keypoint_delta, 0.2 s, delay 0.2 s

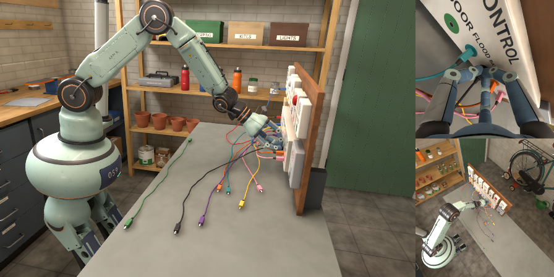R 268 375 920, 79 58 -20, 7 -41 -91, 2, tips 0 -12 146, 1 0 142, -11 9 146. Base. Camera 477, 1 36 93, 100 -3 0

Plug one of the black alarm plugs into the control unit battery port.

R497501501497511519500493480t500490501i516510503m492503500 B500500500
